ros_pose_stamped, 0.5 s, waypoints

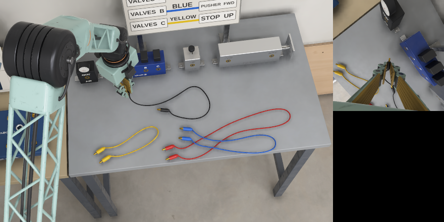R 748 -267 933, 0 -1 -100, 73 -69 1, 12. Camera -59 -397 2426, 43 -1 -90, -11 -99 -4
pose: {position: {x: 0.7478, y: -0.2668, z: 0.9333}, orientation: {x: 0.918, y: 0.396, z: -0.001, w: 0.007}}
gripper: {position: 0.0120}

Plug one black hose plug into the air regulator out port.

pose: {position: {x: 0.7705, y: -0.1486, z: 0.9333}, orientation: {x: 0.996, y: 0.084, z: 0.000, w: 0.002}}
gripper: {position: 0.0004}
